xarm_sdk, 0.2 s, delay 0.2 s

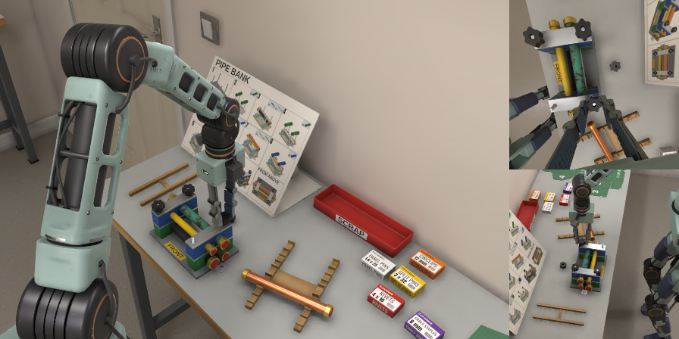R 485 147 125, 0 -1 -100, 100 1 0, 29. Base. Camera -139 -493 974, 59 51 -63, 66 -75 0
arm.set_servo_cartesian([484.6, 146.7, 125.1, -179.8, 0.3, 90.3])
arm.set_gripper_position(179)
base.move(0.0, 0.0, 0.0)

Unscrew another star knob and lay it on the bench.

arm.set_servo_cartesian([484.6, 146.7, 124.1, -179.7, -0.3, 143.6])
arm.set_gripper_position(129)
base.move(0.0, 0.1, 0.0)
